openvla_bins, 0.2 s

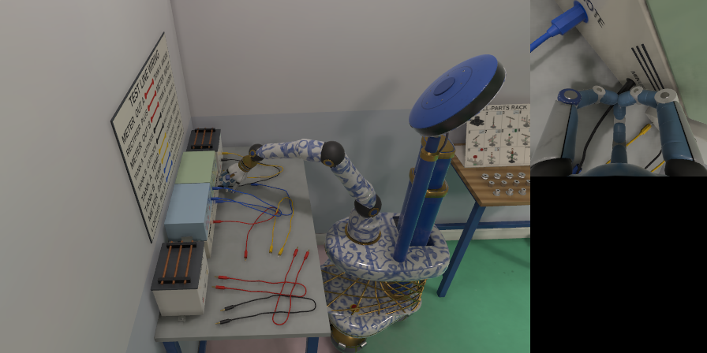R -183 46 1705, -60 58 55, -32 -81 50, 1, tips 0 -9 132, 6 3 129, -7 6 133. Base. Camera 1134, -3 -78 -63

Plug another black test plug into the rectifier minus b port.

132 126 126 128 128 128 19 128 124 130 131 130 131 123 131 131 128 128 128
